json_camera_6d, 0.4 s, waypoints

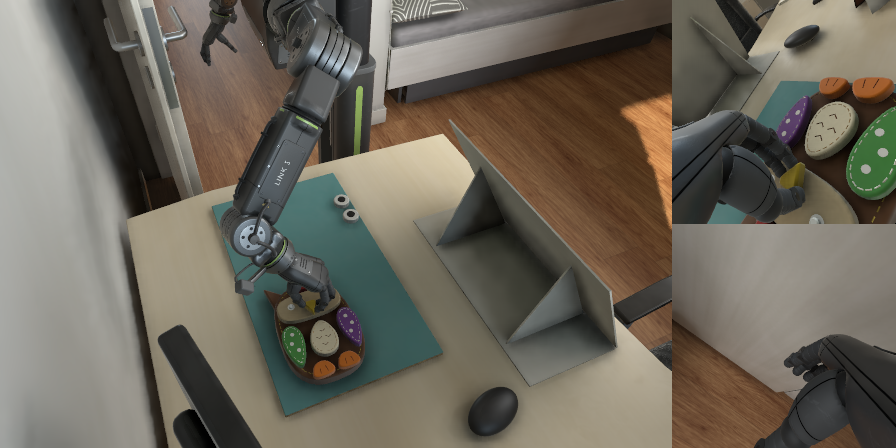R -388 -568 1709, 26 59 77, -90 44 -3, 81, tips 13 -10 103, 18 89 104, 3 90 105, -11 90 102, -24 88 86. L -45 143 903, 0 67 74, -100 -6 6, 16, tips 12 -24 104, 19 -52 105, 5 -53 105, -9 -35 47, -18 -35 43. Base. Camera 1571, 0 -67 -74
{"right": {"position": [-0.388, -0.568, 1.709], "rotation": [0.352, 0.681, -0.643, -0.898, 0.439, -0.027], "gripper": 0.081, "thumb": [0.013, -0.010, 0.103], "index": [0.018, 0.089, 0.104], "middle": [0.003, 0.090, 0.105], "ring": [-0.011, 0.090, 0.102], "little": [-0.024, 0.088, 0.086]}, "left": {"position": [-0.045, 0.143, 0.903], "rotation": [-0.082, 0.736, -0.672, -0.997, -0.060, 0.056], "gripper": 0.016, "thumb": [0.012, -0.024, 0.104], "index": [0.019, -0.052, 0.105], "middle": [0.005, -0.053, 0.105], "ring": [-0.009, -0.035, 0.047], "little": [-0.018, -0.035, 0.043]}, "base": [0.000, 0.000, 0.000]}

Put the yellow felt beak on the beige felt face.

{"right": {"position": [-0.388, -0.567, 1.709], "rotation": [0.352, 0.681, -0.643, -0.898, 0.438, -0.027], "gripper": 0.081, "thumb": [0.013, -0.010, 0.103], "index": [0.018, 0.089, 0.104], "middle": [0.003, 0.090, 0.105], "ring": [-0.011, 0.090, 0.102], "little": [-0.024, 0.088, 0.086]}, "left": {"position": [-0.046, 0.143, 0.903], "rotation": [-0.082, 0.736, -0.672, -0.997, -0.060, 0.056], "gripper": 0.019, "thumb": [0.012, -0.023, 0.104], "index": [0.020, -0.053, 0.105], "middle": [0.005, -0.054, 0.105], "ring": [-0.009, -0.036, 0.047], "little": [-0.018, -0.035, 0.043]}, "base": [0.000, 0.000, 0.000]}
